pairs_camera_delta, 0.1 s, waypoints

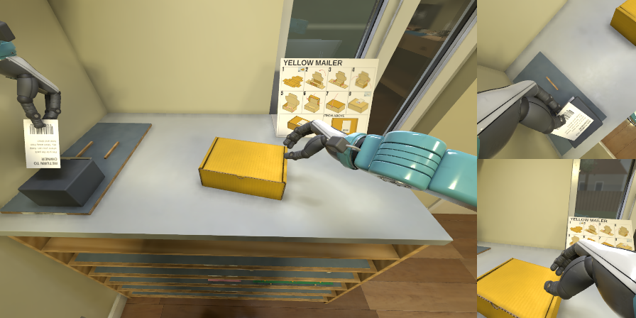R 126 -25 448, -62 33 71, 20 -81 55, 23, tips 15 28 124, 21 66 125, 4 66 125. L -460 -84 423, -3 99 12, -4 12 -99, 0, tips 15 -41 123, 20 -52 124, 3 -51 125. Base. Head 14 43. Camera 1315, 0 -73 -68

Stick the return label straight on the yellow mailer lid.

R: position x=+1 y=-1 z=+4 rotation rx=-0.5 ry=+0.0 rz=-0.1 grip=+1 thumb thumb_x=+0 thumb_y=+0 thumb_z=+0 index index_x=+0 index_y=+0 index_z=+0 middle middle_x=+0 middle_y=+0 middle_z=+0 | L: position x=+1 y=-1 z=+3 rotation rx=-0.7 ry=+0.1 rz=-0.1 thumb thumb_x=+1 thumb_y=-10 thumb_z=-4 index index_x=+0 index_y=+6 index_z=-2 middle middle_x=+0 middle_y=+4 middle_z=-2 | base forward=+11 left=+2 turn_left=-1.8 | head pan=+0.6 tilt=-0.2
